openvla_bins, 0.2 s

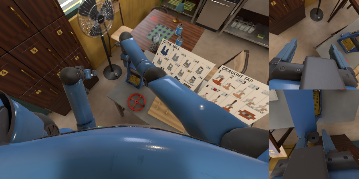R -49 -194 859, 0 43 90, -49 79 -37, 43. L -284 -89 687, -11 -16 98, 98 -17 8, 94. Base. Camera 1708, 0 -43 -90

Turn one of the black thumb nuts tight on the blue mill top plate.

128 128 128 128 91 50 108 128 128 128 128 128 128 255 128 128 128
